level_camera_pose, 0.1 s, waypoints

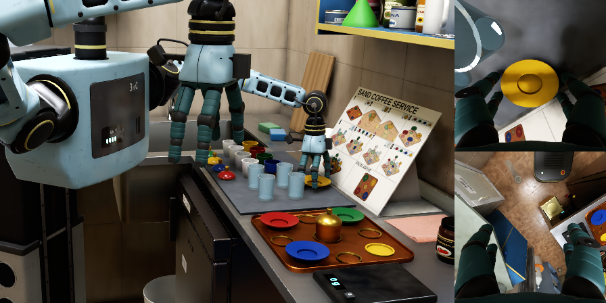R -19 191 732, 0 100 0, 37 0 93, 112, tips 19 -66 131, 19 66 131, -19 66 131, -19 -66 131. L 267 497 1529, 6 100 -3, 47 0 88, 93, tips 19 55 131, 19 -55 131, -19 -55 131, -19 55 131. Base. Camera 526, 1 27 96, 100 -3 0
R495548433500600500537500593112t500500500i500500500m500500500r500500500 L567624632506600497547500588093t500500500i500500500m500500500r500500500 B500500500

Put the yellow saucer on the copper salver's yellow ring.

L567624632507600497547500588091t500497500i500502500m500503500r500497500
